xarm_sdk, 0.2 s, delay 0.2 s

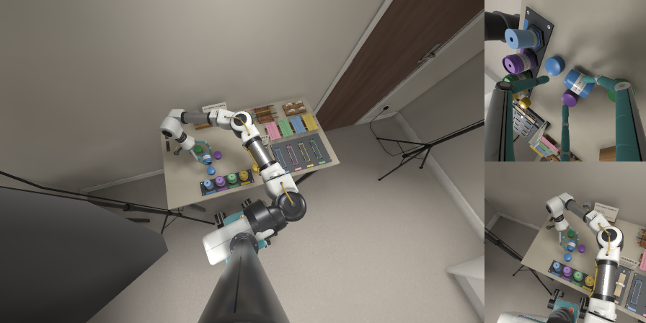R 494 20 86, -33 -30 -90, 94 -19 -28, 78, tips 0 -45 200, 39 23 199, -39 23 199. Camera 49 -27 1019, 32 -15 -93, -42 -91 0
arm.set_servo_cartesian([494.0, 20.5, 85.9, -162.7, 19.9, 84.7])
arm.set_gripper_position(378)
arm.move_thumb(0.0, -45.1, 199.7)
arm.move_index(38.9, 22.9, 199.4)
arm.move_middle(-39.4, 23.2, 199.3)

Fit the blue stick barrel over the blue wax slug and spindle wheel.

arm.set_servo_cartesian([494.3, 20.6, 39.3, -162.7, 19.9, 84.7])
arm.move_thumb(0.0, -44.2, 198.8)
arm.move_index(39.3, 23.0, 199.4)
arm.move_middle(-40.4, 23.7, 199.2)
